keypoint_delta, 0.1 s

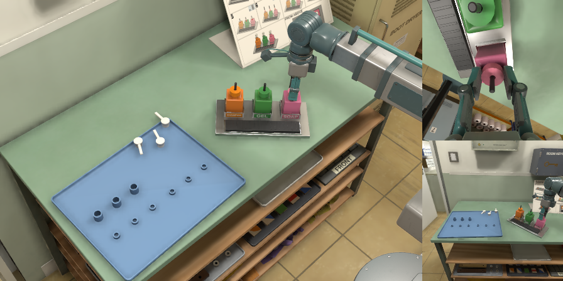R 251 1080 1076, 0 100 0, 16 0 99, 33. Base. Camera 1184, 1 77 63, 100 -1 0

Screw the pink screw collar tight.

R500500500499500492502500508
